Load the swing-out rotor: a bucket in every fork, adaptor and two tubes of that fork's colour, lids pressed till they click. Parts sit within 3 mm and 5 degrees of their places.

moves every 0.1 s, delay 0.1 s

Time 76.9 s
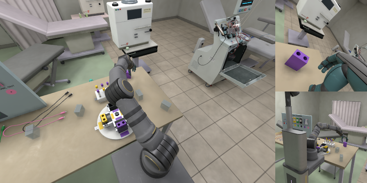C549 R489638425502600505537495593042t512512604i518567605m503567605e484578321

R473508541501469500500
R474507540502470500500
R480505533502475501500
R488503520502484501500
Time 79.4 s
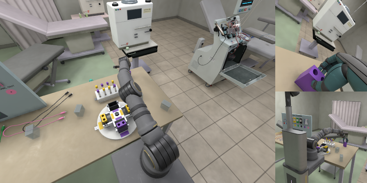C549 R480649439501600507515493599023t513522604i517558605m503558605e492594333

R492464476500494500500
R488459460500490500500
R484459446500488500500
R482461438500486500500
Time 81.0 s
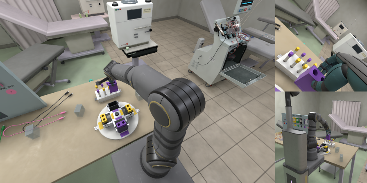C549 R462615367497600507464493593023t512521604i517557605m503557605e521545283

R495539470
R497529482499497500500
R499517492
R499508497499499500500
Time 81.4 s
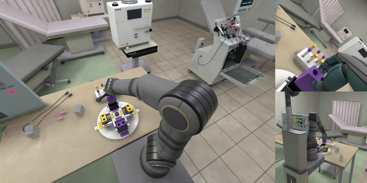C549 R460627355497600507457493590023t512521604i517557605m503557605e524545282

hold
hold
hold
R501506501501499501500
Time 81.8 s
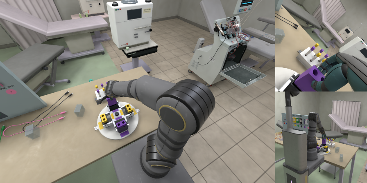C549 R459629354497600506456493590023t512521604i517557605m503557605e523545282

R501514501502499501500
R501525501
R501534501t500514497m501495498
R500537500
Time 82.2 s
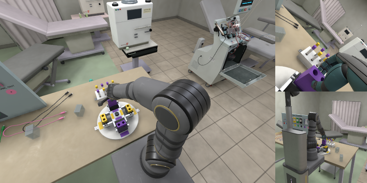C549 R459633355496600508455491589023t512521604i517557605m503557605e521545282

R500536499t500512497i500491497
R500528499t500506498i500496499m500498499
R500518499t500500499i500501500m499500500
Rt500500499i500502500m499502500
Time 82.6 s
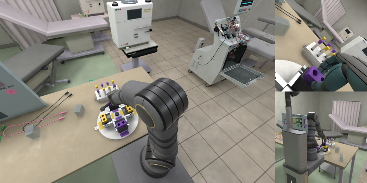C549 R460643355496600508455492589024t512520604i517557605m504557605e511546284

Rt500499500i500502500m500502500
Rt500498500i500502500m500503500
Rt500496500i500504500m500504500
Rt501493501i500508500m500508500
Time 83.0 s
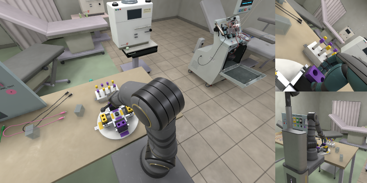C549 R459644354496600508455492589029t512519603i517560605m503560605e510546284

hold
hold
hold
R501493501t500499500
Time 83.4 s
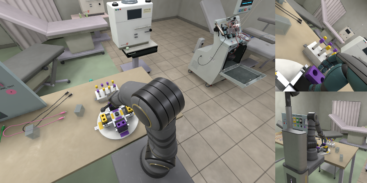C549 R459644354496600508455492589042t513512604i517567605m503567605e510546284

R500484502t500504500i500498500m500498500
R498479508500501500500t500506500i500495500m500495500
R494479517499503499500
R488481534498507499500t500504500i500495500m500495500
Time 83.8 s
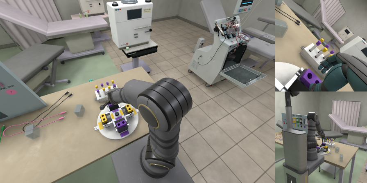C549 R459639356496600508456491589036t513516605i517564605m503565605e513545284

R482482549497511499500t500501500i500499500m501500500
R477483561496513499500t500506499i500496500m500498500
R475485566496514499500t500500499i501500500m500499500
R475488567496514499500t500506499i500496500m500497500
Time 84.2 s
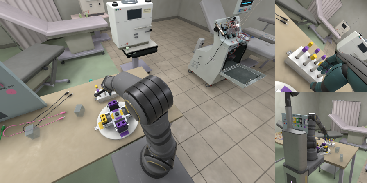C549 R454633371499600505467495594029t513520604i517560605m503562605e505547288

R476492565496513500500t500499500i500499500m500499500
R480498555497511500500t500503500i500497500m500499500
R485503541498509500500t500497501i500501500
R491505524t500498501
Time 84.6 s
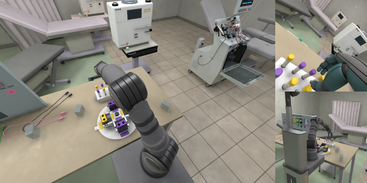C549 R447630391500600500480500598025t513522604i518558605m503560605e494556301

R496504512
hold
hold
hold
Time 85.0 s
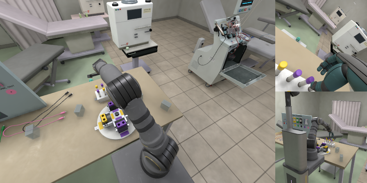C549 R445631395500600500484500599028t513519605i518560605m503560605e490560306

hold
R500509500
R500516499
R500522499
R500522499t500504500i500498500m500497500
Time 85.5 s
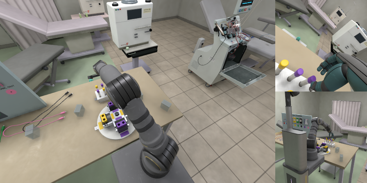C549 R445634395500600500484500599028t513519605i518560605m503560605e489561306

R501517500t500506500i500495500m500495500
R501511500
Rt500505500i500495500m500495500
R500502500t500505500i500495500m500495500
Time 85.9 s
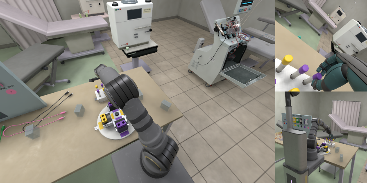C549 R445639395500600500484500599019t513524605i518555605m503556605e488562307

Rt500505500i500495500m500495500
Rt500505500i500495500m500495500
Rt500502499i500499500m500500499
Rt500506498i500497499m500499499
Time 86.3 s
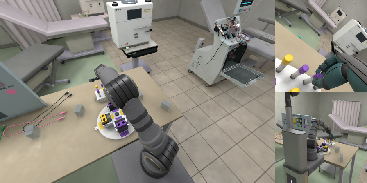C549 R445639395500600500484500599011t513528605i518551606m503551606e488562307

R500496500t501509497i500496498
R500486500i500495498m500498499
R500473500t501509497i499494498m500497499
R501462500
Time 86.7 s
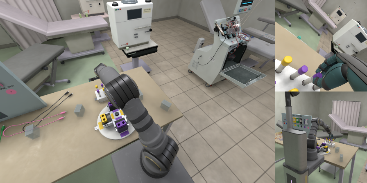C549 R445637395500600501484499599010t513529604i518551605m503551605e488562306

R502452498499501500500
R502442495499503500500i500493498m501497499
R504439487499505500500
R507444478500508500500t501509497
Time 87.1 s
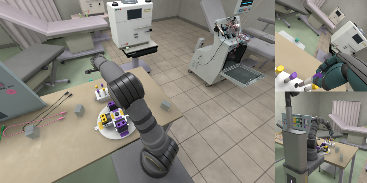C549 R446618394500600500486500599009t513529604i518551605m504551605e493557303

R510457466500512500500
R513473454500516500500t501511497i499493498m500496499
R516490444500520500500
R518505437500523500500
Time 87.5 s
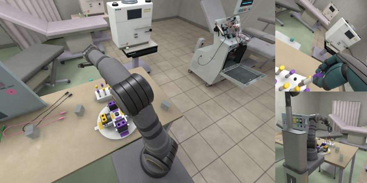C549 R448607383500600500499500600009t513530604i518551605m504551605e497552295

R519517434500524500500i499492497
R518525435500523499500
R516527444500520499500
R512525457500515499500
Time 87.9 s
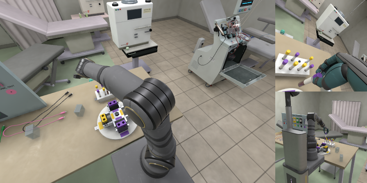C549 R454612360499600501526500596009t513529604i517551605m504551605e508546284

R508519473499510499500
R504512486
R502506494499502500500
hold
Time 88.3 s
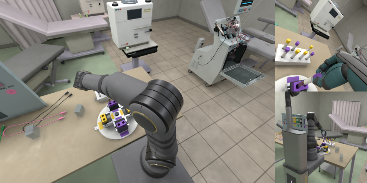C549 R456617353500600500535500594009t513529604i517551605m504551605e509546282

hold
hold
R499506500500501499500
R499511500501501498500
R499518500
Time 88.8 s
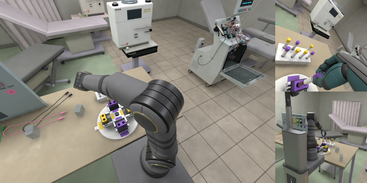C549 R456618353500600500535500594009t513529604i517551605m504551605e509546283

R500524500
R500530501
R500535501
R500535501
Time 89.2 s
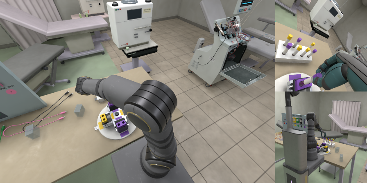C549 R456624353502600501536499593009t513529605i517551605m504551605e506547283

R501532500t501508497i500495498m500497499
R501522500t500503499i500498499m500499499
R500513500t500499500i500501500m500501500
Rt500499500i500501500m500502500
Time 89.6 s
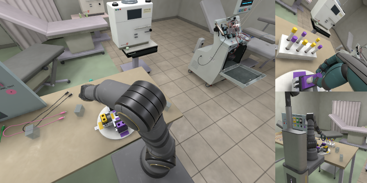C549 R456634353502600501536499593010t513529604i517551605m503551605e501548284

Rt500498500i500502500m500502500
Rt500498500i500502500m500503500
Rt500493500i500506500m500505500
Rt500492500i500507500m500507500
hold
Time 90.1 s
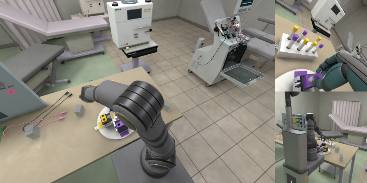C549 R456635353502600501536499593017t512525605i517555605m503555605e501548284

hold
R501499500t501500500i500499500m500499500
R501490500t500499500i500499500m500499500
R500481502m501500500
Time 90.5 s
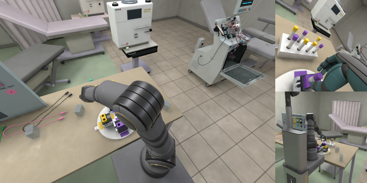C549 R456635353502600501536499593027t513519605i517559605m503559605e501548284

R496477508500498500500i500501500m500501500
R491481518500496500500
R482489535500493500500
R474498551499490501500
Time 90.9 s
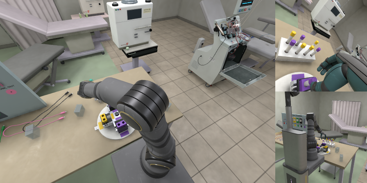C549 R455628355501600501534499594028t512519605i517560605m504560605e503548284

R466505563499488501500
R464510569500486501500
R464512569500486501500
R468514563500487501500
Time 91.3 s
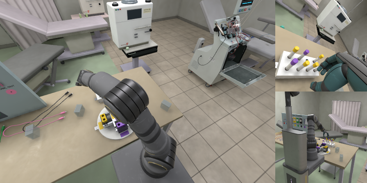C549 R444629375501600500521500598029t512519605i517560605m503560605e489556296

R475516548500491501500
R484519531501494501500
R492523516
R496525507t500503500i500498500m500497500
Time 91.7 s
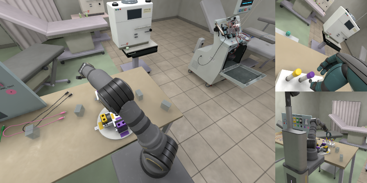C549 R437633390501600500511500599029t512519605i517560605m503560605e483565305

R499521503500499501500t500506500i500496500m500495500
hold
Rt500505500i500496500m500495500
Rt500504500i500496500m500495500
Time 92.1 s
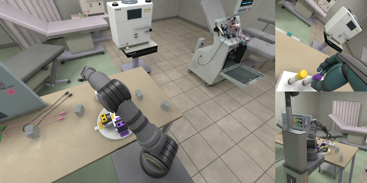C549 R436639391500600500510500600020t513524605i517556605m503555605e482567306

Rt500504500i500496500m500495500
Rt500504500i500496500m500495500
Rt500505500i500496500m500496500
Rt500500499i500496500m500500499
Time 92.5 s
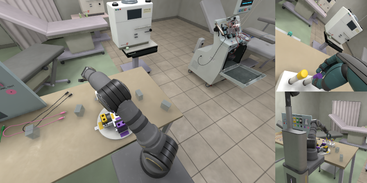C549 R436639391500600500510500600012t513527605i517552605m503551606e482567306

R501496500t500503499i500499500m500498499
R501485500t500508498i500497499m500497499
R501471500t501510497m500496499
R500458500
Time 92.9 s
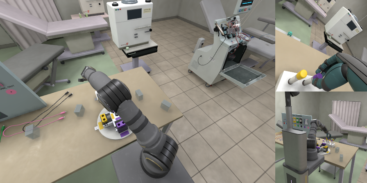C549 R436638391500600500510500600011t513527605i518551605m503550605e482566306

R502447497i500495498m501495498
R505437493t500508498
R512433485
R520437475
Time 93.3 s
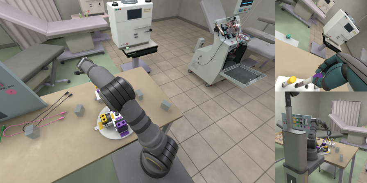C549 R437622391500600500510500600009t513529604i518550605m504550606e486562304

R529448463
R537463452t500510497m500495498
R543481445t500511497i499495499
R546499441t500512496i499494498m500494498
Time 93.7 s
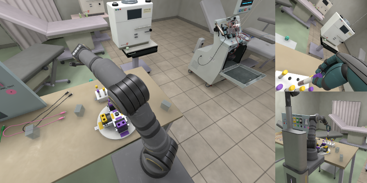C549 R444604380500600500510500600009t513528605i518550605m504550606e496552295

R543518444
R537534451
R528541463
R518541476
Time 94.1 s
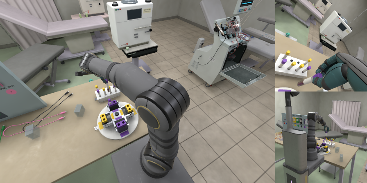C549 R459608361499600501510500600009t513529604i517550605m504550606e517545281

R510531487
R505519494t500508498i500496499m500495498
R502509498
hold
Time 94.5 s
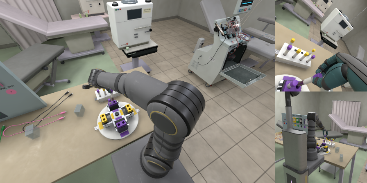C549 R462617356500600500510500600009t513529605i518550605m503550606e518545280

hold
hold
R500505501501500498500
R499510501501500496500
R499517501
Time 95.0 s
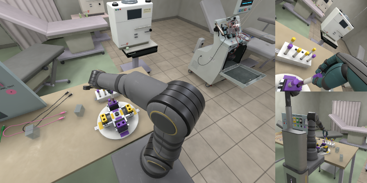C549 R462617356500600500510500600009t513529605i518550605m503550606e518545281

R499523501
R500530500
R500536500
R500536500
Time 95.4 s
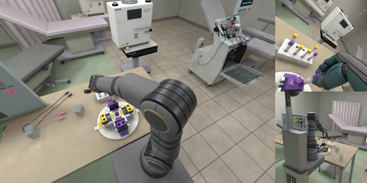C549 R462623356504600501510499600009t513529605i518550605m503550606e514545282

R501532500t499506498i500497499m500496498
R501522500t500502500i500499500m500499500
R501513500t500499500i500501500m500501500
R500506501t500499500i500502500m500502500
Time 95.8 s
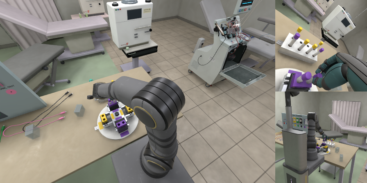C549 R462634356504600501510499600010t513528605i518550605m503550606e510546284

Rt500498500i500502500m500502500
Rt500498500i500503500m500503500
Rt500494500i500506500m500506500
Rt500492499i500508500m500508499
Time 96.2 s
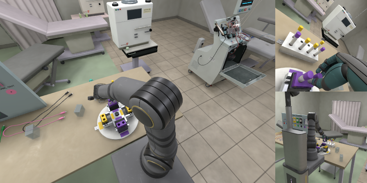C549 R462635356503600501510499600015t513526605i518553605m503553606e509546285

Ri500506500
hold
hold
R500490500t500500501m501500500
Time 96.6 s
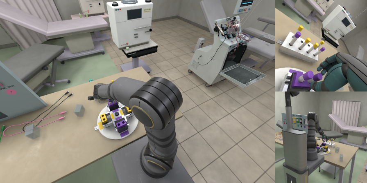C549 R462635356503600501510499600029t513519604i518560605m503560605e509546285

R500479501t500501500
R497474508t500501500
R492478519
R484490538500500501500
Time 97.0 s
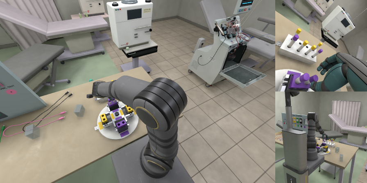C549 R462630357503600501510499600029t513519604i518560605m504560605e511546284

R478502554499500502500
R474512564
R474518565500500503500
R479520552
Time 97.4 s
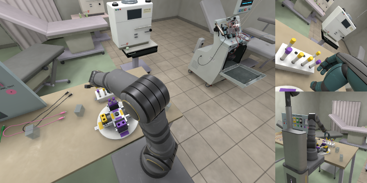C549 R455628374502600500510500600028t513519604i518560605m504560605e498551294

R485522536i500499500
R492524519
R496526509t500502500i500497500m500497500
R499521503t500504500i500495500m500495500
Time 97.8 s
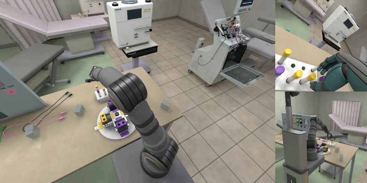C549 R450635385500600500510500599028t513519604i518559605m504560605e492557301

R500514501i500495500
Rt500504500i500495500m500495500
Rt500504500i500495500m500495500
Ri500495500m500495500
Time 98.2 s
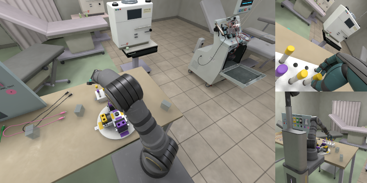C549 R450639386500600500510500599019t513523604i518554605m504555605e491558302

Rt499503500i500495500m500495500
Rt499504500i500496500m500496500
Rt499500500i500499500m499500500
R500496500t501505499i500497499m500499499
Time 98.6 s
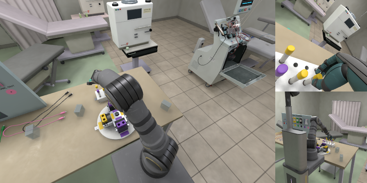C549 R450639386500600500510500600011t513526605i518549606m504550606e491558302

R500486500t501509497i499495497m500498498
R500472500t502511496i499493497m500496498
R501461500t501508497i499495498m500497499
R501451497t501507498i500495499
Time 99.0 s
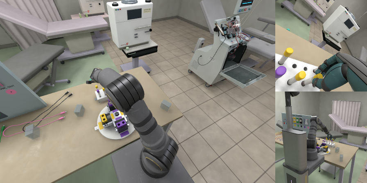C549 R450636385500600500510500600009t513527604i518548605m503550605e492557301

R500441492499501500500
R498439483499503500500t500506499
R497443471500504500500
R497456457500506500500t500508498m500497499
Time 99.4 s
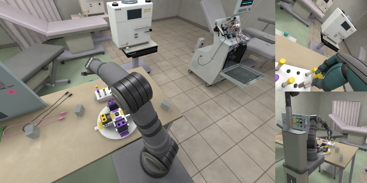C549 R450618383500600500511500599009t513527604i518548605m503550605e497553297

R497470443500507500500t501509497i499495498
R498485434499509500500t501510497i499494498m500496499
R500498427499509500500t501510497
R502508425500510500500m501496498
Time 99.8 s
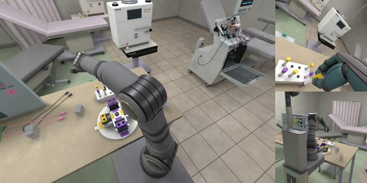C549 R449606367500600500518500598009t513528604i518548605m503550605e504548288

R505515424500509499500i500493497
R507520426500509499500
R509523430499508499500
R509524440499507500500
